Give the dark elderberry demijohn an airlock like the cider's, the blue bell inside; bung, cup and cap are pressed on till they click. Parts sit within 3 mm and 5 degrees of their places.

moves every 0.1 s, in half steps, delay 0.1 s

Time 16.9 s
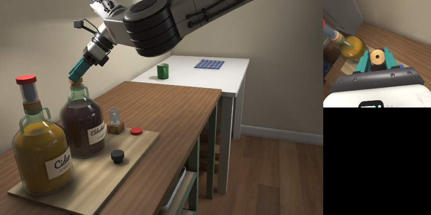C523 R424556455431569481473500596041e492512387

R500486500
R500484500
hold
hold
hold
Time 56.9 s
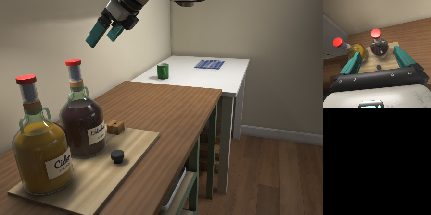C523 R453526445434571527538500593094e506487348

done
